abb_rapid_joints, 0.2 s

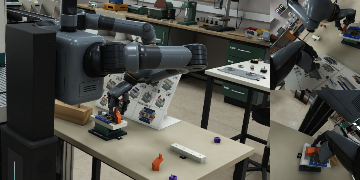R joints 82 55 -98 113 -55 69 77, 294 -47 115, -1 -2 -100, -95 31 1, 18, tips 15 23 123, 26 72 125, 6 44 69, -13 40 62. L joints 89 48 -78 86 130 -66 -62, 560 5 208, 0 0 -100, 34 94 0, 19, tips 17 -29 123, 25 -64 125, 6 -64 125, -13 -41 67. Torso joints 702. Base. Camera -892 -1221 734, 71 64 -29, 69 -72 8
T_ROB_R: MoveAbsJ [82.5,55.2,-98.1,113.2,-55.4,68.6,76.8], vmax, fine, tool0;
T_ROB_R: g_MoveTo 18.4;
T_ROB_R: Set_thumb [15.4,23.1,123.3];
T_ROB_R: Set_index [25.8,71.6,124.6];
T_ROB_R: Set_middle [5.6,44.5,68.6];
T_ROB_R: Set_ring [-13.2,40.4,61.8];
T_ROB_L: MoveAbsJ [88.8,47.7,-78.4,86.3,130.0,-66.3,-61.8], vmax, fine, tool0;
T_ROB_L: g_MoveTo 18.5;
T_ROB_L: Set_thumb [16.9,-29.2,123.3];
T_ROB_L: Set_index [25.1,-64.0,124.7];
T_ROB_L: Set_middle [5.6,-64.4,124.9];
T_ROB_L: Set_ring [-13.1,-40.5,66.5];
Set_torso [702.4];
Set_base [0.0,0.0,0.0];

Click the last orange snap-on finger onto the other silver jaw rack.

T_ROB_R: MoveAbsJ [82.6,55.3,-97.9,113.3,-55.3,68.7,76.8], vmax, fine, tool0;
T_ROB_R: g_MoveTo 18.5;
T_ROB_R: Set_thumb [15.6,21.9,123.2];
T_ROB_R: Set_index [25.8,69.6,124.6];
T_ROB_R: Set_middle [5.6,44.5,73.6];
T_ROB_R: Set_ring [-13.3,40.2,65.6];
T_ROB_L: g_MoveTo 18.9;
T_ROB_L: Set_thumb [17.0,-28.8,123.1];
T_ROB_L: Set_index [24.7,-64.6,124.7];
T_ROB_L: Set_middle [5.6,-64.3,125.0];
T_ROB_L: Set_ring [-13.3,-40.7,66.6];
